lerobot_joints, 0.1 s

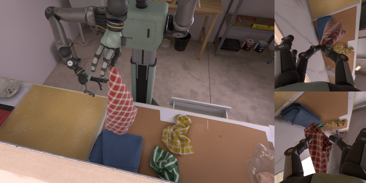R joints 94 94 -124 131 -19 11 -32, 415 -223 1091, 38 73 -57, -88 47 1, 49, tips 0 -34 145, 23 103 129, 0 33 146, -23 103 129. L joints 149 4 -111 80 -72 43 148, 543 -40 1481, 33 -12 -93, -87 33 -36, 0, tips 0 11 143, 23 -78 145, 0 -2 146, -23 -78 145. Torso joints 892. Base. Camera 1030 170 1979, -60 -12 -79, -20 98 1
{"right_j1.pos": 94.3, "right_j2.pos": 93.7, "right_j3.pos": -124.4, "right_j4.pos": 130.9, "right_j5.pos": -19.4, "right_j6.pos": 11.0, "right_j7.pos": -32.2, "right_grip.pos": 39, "right_thumb_x.pos": 0.0, "right_thumb_y.pos": -34.2, "right_thumb_z.pos": 145.0, "right_index_x.pos": 23.0, "right_index_y.pos": 102.7, "right_index_z.pos": 129.2, "right_middle_x.pos": 0.0, "right_middle_y.pos": 32.7, "right_middle_z.pos": 146.4, "right_ring_x.pos": -23.0, "right_ring_y.pos": 102.6, "right_ring_z.pos": 129.2, "left_j1.pos": 148.9, "left_j2.pos": 4.3, "left_j3.pos": -110.6, "left_j4.pos": 79.7, "left_j5.pos": -72.3, "left_j6.pos": 43.1, "left_j7.pos": 148.0, "left_grip.pos": 0, "left_thumb_x.pos": 0.0, "left_thumb_y.pos": 10.9, "left_thumb_z.pos": 143.2, "left_index_x.pos": 23.0, "left_index_y.pos": -77.6, "left_index_z.pos": 144.9, "left_middle_x.pos": 0.0, "left_middle_y.pos": -1.6, "left_middle_z.pos": 145.8, "left_ring_x.pos": -23.0, "left_ring_y.pos": -77.6, "left_ring_z.pos": 145.1, "t1.pos": 892.4, "forward.pos": 0.0, "left.pos": 0.0, "turn_left.pos": 0.0}

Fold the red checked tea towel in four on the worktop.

{"right_j1.pos": 94.1, "right_j2.pos": 94.6, "right_j3.pos": -124.3, "right_j4.pos": 135.1, "right_j5.pos": -18.5, "right_j6.pos": 4.7, "right_j7.pos": -29.6, "right_grip.pos": 39, "right_thumb_x.pos": 0.0, "right_thumb_y.pos": -34.0, "right_thumb_z.pos": 145.0, "right_index_x.pos": 23.0, "right_index_y.pos": 102.2, "right_index_z.pos": 129.7, "right_middle_x.pos": 0.0, "right_middle_y.pos": 32.9, "right_middle_z.pos": 146.3, "right_ring_x.pos": -23.0, "right_ring_y.pos": 101.9, "right_ring_z.pos": 130.0, "left_j1.pos": 150.0, "left_j2.pos": 0.2, "left_j3.pos": -113.5, "left_j4.pos": 75.9, "left_j5.pos": -73.8, "left_j6.pos": 44.0, "left_j7.pos": 145.3, "left_grip.pos": 0, "left_thumb_x.pos": 0.0, "left_thumb_y.pos": -8.5, "left_thumb_z.pos": 132.4, "left_index_x.pos": 23.0, "left_index_y.pos": -78.6, "left_index_z.pos": 144.7, "left_middle_x.pos": 0.0, "left_middle_y.pos": 29.7, "left_middle_z.pos": 123.2, "left_ring_x.pos": -23.0, "left_ring_y.pos": -78.0, "left_ring_z.pos": 145.3, "t1.pos": 893.4, "forward.pos": 0.0, "left.pos": 0.0, "turn_left.pos": 0.0}
